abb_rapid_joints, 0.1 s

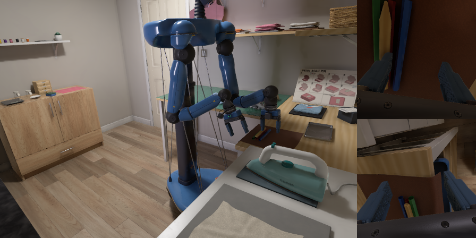R joints -32 -19 138 -13 -97 -62, 357 -102 863, 43 0 -90, -90 0 -43, 85. L joints -22 12 107 -2 -114 -68, 476 62 848, 8 0 -100, 100 1 8, 76. Torso joints 636. Base. Camera 831 -1128 1380, -63 69 -36, 76 65 -6
T_ROB_R: MoveAbsJ [-31.9,-18.9,137.7,-12.9,-96.6,-62.2], vmax, fine, tool0;
T_ROB_R: g_MoveTo 85.0;
T_ROB_L: MoveAbsJ [-22.2,11.9,106.5,-2.0,-114.2,-68.3], vmax, fine, tool0;
T_ROB_L: g_MoveTo 75.8;
Set_torso [636.0];
Set_base [0.0,0.0,0.0];

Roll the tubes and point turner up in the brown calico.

T_ROB_L: MoveAbsJ [-20.9,15.0,101.5,-1.2,-113.3,-69.2], vmax, fine, tool0;
T_ROB_L: g_MoveTo 81.3;
Set_base [-0.1,-0.2,0.0];
